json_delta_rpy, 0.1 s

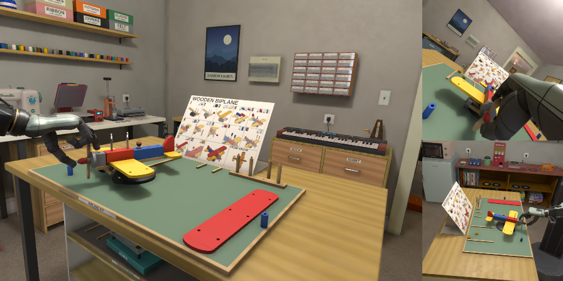R 468 -229 113, 17 -49 -85, 26 -81 52, 37, tips 20 18 149, 20 94 150, 8 53 90, -13 48 80. Base. Camera -340 -254 332, 89 -41 -22, -41 -91 5

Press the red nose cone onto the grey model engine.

{"arm": {"position": {"x": 0.2, "y": 1.5, "z": -2.3}}}
